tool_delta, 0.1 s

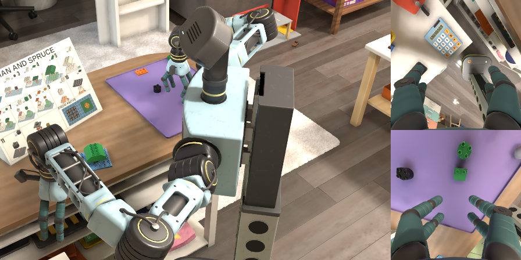R -27 1135 1642, -1 100 -1, 86 0 -50, 46, tips 18 -31 131, 19 31 131, -19 31 131, -19 -31 131. L -283 945 835, 0 100 0, 13 0 99, 112, tips 19 66 131, 19 -66 131, -19 -66 131, -19 66 131. Base. Camera 1231, 2 63 78, 100 -3 0

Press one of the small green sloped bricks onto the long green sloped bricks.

R538511535500501508501t500500499i500501501m500500500r500499501 L500500500500500500500 B500500500
